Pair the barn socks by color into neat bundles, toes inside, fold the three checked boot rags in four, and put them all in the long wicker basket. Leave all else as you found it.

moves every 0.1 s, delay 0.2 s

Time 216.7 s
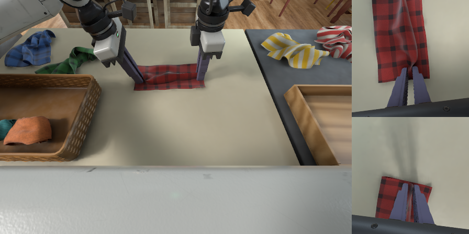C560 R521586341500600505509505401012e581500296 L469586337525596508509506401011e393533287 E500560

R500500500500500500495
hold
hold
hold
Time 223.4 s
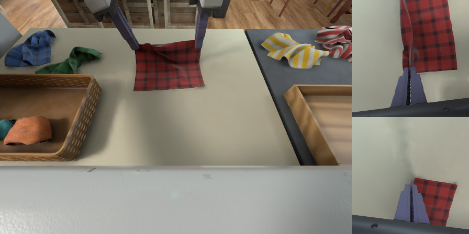C560 R519572364500599510509510401003e567503299 L466570361526596510509508401003e406525295 E500560

R498513519504500500500 L498513521504499500500
R499512518504500500500 L498513519504500500500
R499516516505500500500 L499517516504500500500
R499518514504500500500 L499520515504500500500
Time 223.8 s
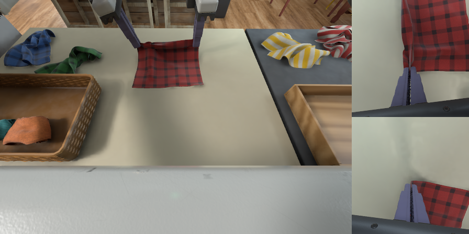C560 R518576372500599516509516402003e562507301 L465575370526595515509513401003e409526297 E500560

R499517513504500500500 L498519513504500500500
R499514512504500500517 L498515511503500500517
R499508510504500500500 L499508509503500500500
R499502508504500500537 L499502508503500500537
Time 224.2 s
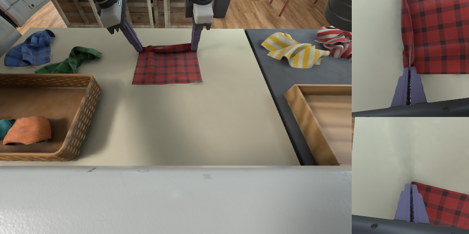C560 R518583378500598522509522403003e560512302 L464583375526595520509518402003e411531297 E500560

R500498507503500500500 L499499507503500500500
R500497507503500500540 L500498507503500500540
R499498505503500500530 L501498506502500500540
R499497504503500500500 L500497504502500500500
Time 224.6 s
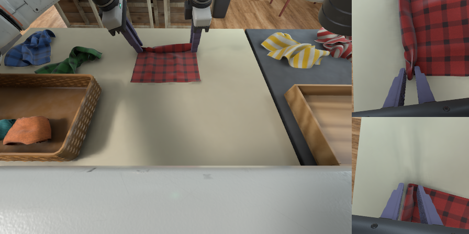C560 R518584382500597526509526404049e560512302 L464583379526594524509522403041e411531297 E500560

R500494503503500500500 L500494503503500500500
R500492502503500500500 L500492502
R500492501503500500500 L500491501502500500500
R500493501e501491497 L500492501502500500500
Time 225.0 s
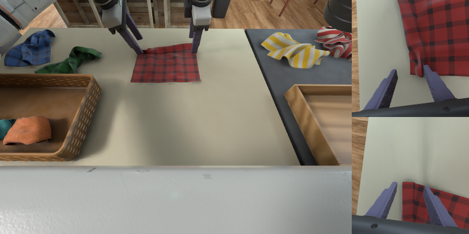C560 R517581383500595531509531405060e561510302 L464581380526593527509526404060e411530297 E500560

R500495501501500500500e499493498 L499495500
Re500498499
L500500500
hold
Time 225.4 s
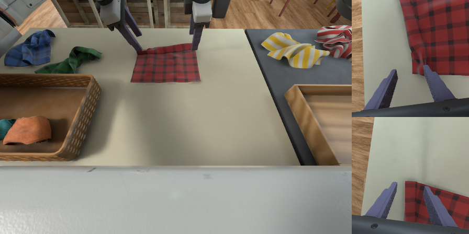C560 R517579383500595533509532406060e562508301 L464579380526592529509527404060e410530297 E500560

R500499498500500500496 L500499499500501501497
R500497492498495499500 L500497492499506503500
R501493485495490498493 L499494484498511505500
R501490476494488498500 L498491477497514506500
R500489471494488498497 L498490472497515507493
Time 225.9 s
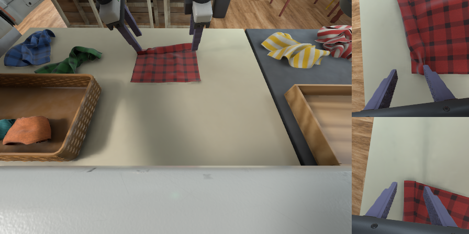C560 R517578381499595530514530406060e564506300 L464578378525593526502527404057e409528297 E500560

R500490470494488498500 L499491470497514507500e492489496
R500493470494488498500 L499493470496514506500
R500498471494489498500 L500498472496514506500
R501503472494489498497 L501503474497513506497
